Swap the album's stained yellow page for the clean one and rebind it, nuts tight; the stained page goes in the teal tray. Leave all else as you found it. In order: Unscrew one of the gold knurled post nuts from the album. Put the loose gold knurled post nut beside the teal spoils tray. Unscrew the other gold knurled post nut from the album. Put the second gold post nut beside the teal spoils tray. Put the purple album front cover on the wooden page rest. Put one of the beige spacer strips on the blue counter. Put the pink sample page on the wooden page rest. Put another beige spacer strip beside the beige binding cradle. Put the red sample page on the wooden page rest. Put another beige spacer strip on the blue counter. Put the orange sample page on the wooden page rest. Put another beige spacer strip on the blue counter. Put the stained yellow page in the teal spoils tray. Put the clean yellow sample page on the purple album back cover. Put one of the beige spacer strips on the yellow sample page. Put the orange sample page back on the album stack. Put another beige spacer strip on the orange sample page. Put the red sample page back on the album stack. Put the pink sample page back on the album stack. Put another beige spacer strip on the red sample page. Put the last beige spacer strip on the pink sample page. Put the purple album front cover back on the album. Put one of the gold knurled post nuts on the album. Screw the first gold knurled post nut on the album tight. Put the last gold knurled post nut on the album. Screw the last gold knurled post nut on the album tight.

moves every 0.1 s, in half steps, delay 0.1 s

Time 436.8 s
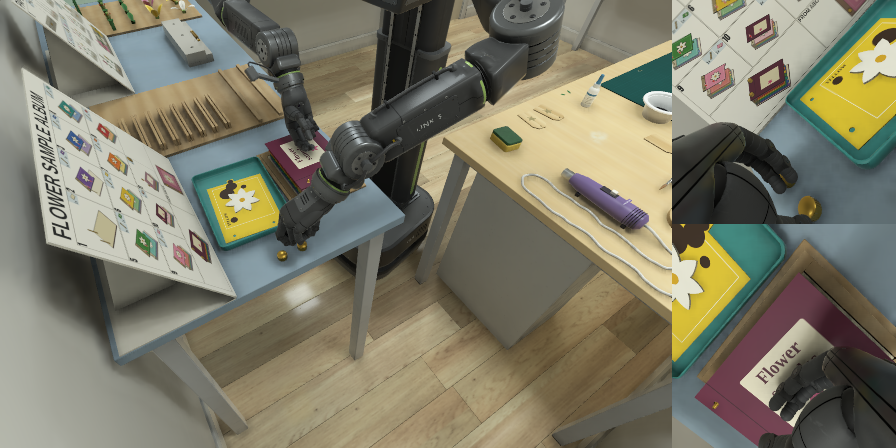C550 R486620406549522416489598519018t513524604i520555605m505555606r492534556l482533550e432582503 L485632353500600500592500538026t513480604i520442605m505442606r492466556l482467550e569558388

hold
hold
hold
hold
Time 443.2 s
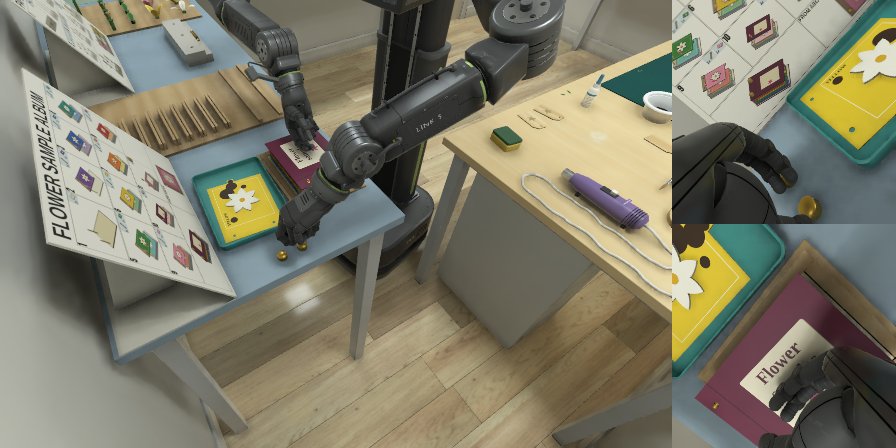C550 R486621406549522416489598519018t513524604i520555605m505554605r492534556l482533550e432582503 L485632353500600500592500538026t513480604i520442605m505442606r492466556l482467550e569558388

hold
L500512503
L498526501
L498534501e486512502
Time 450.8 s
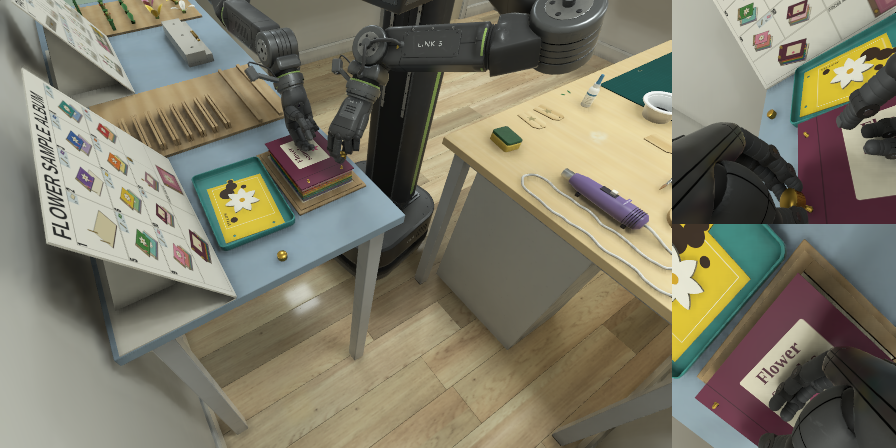C550 R486621406549522416489598519018t513524604i520555605m505555606r492534556l482533550e432582503 L504621396500600500550500587009t512474605i520453605m506451606r491464547l482465543e584557391

hold
Rm500507500
hold
hold
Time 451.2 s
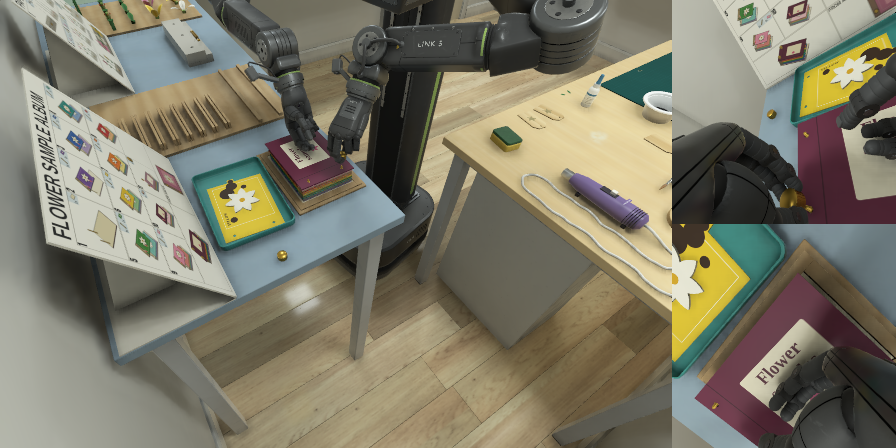C550 R486621406549522416489598519018t513524604i520555605m505555606r492534556l482533550e432582503 L504621396500600500550500587009t512474605i520453605m506451606r491464547l482465543e584557391

hold
hold
hold
Lt502485495i498506498m499506497
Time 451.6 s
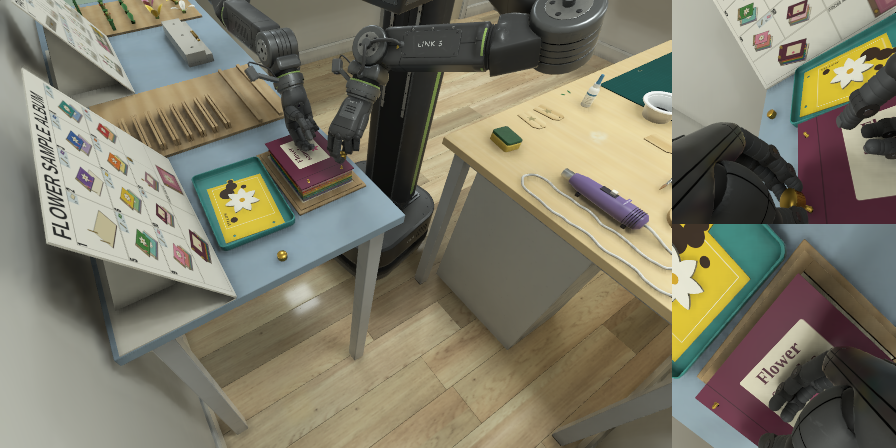C550 R486621406549522416489598519017t513524604i520555605m505554605r492534556l482533550e432582503 L504621396500600500550500587009t512474605i520453605m506451606r491464547l482465543e584557391

hold
hold
hold
hold
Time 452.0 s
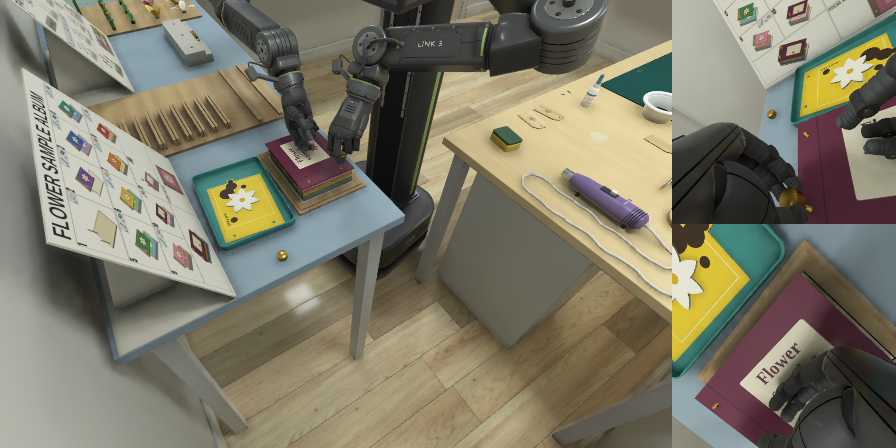C550 R486621406549522416489598519017t513524604i520555605m505554605r492534556l482533550e432582503 L504621396500600500550500587009t513473604i520452605m505451606r491464547l482465543e584557391

hold
Rm501508501
hold
hold
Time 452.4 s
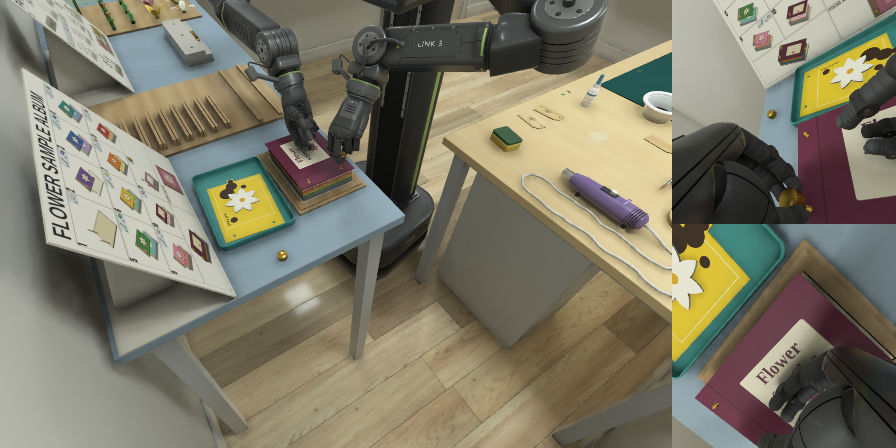C550 R486621406549522416489598519017t513524604i520555605m505554605r492534556l482533550e432583503 L504621396500600500550500587009t513473604i520452605m505451606r491464547l482465543e584557391

hold
Rm500509502
hold
hold
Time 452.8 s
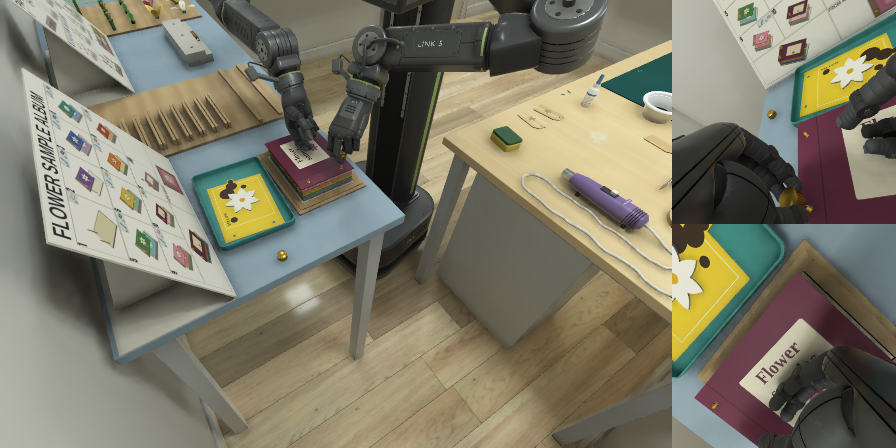C550 R486621406549522416489598519018t513524604i520555605m506554605r492534556l482533550e432583503 L504621396500600500550500587009t513473604i520452605m505451606r491464547l482465543e584557391

hold
Rm500507500
hold
hold
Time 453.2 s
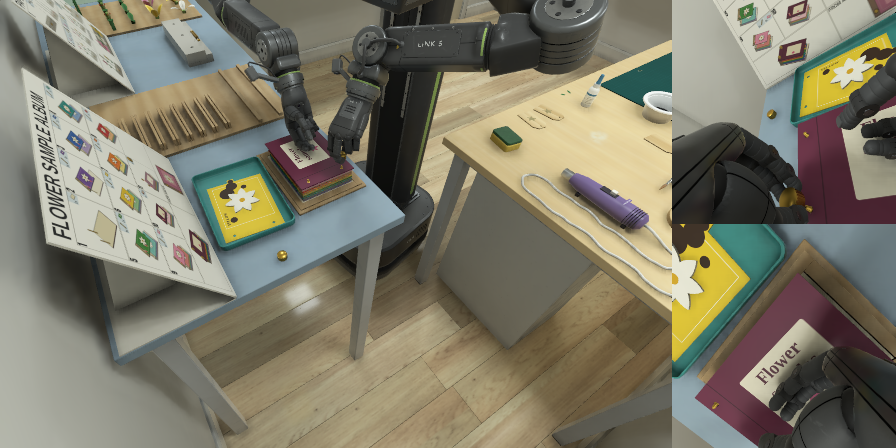C550 R486621406549522416489598519018t513524604i520555605m505555606r492534556l482533550e432582503 L504621396500600500550500587009t513473604i520452605m505451606r491464547l482465543e584557391

hold
hold
hold
hold
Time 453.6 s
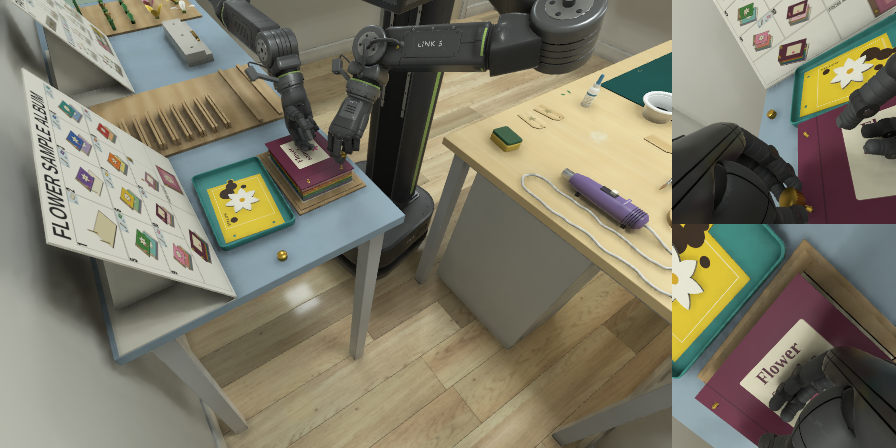C550 R486621406549522416489598519018t513524604i520555605m505554605r492534556l482533550e432583503 L504621396500600500550500587009t513473604i520452605m505451606r491464547l482465543e584557391

hold
Rm501508501
hold
Lt500487496i498508497m500507497
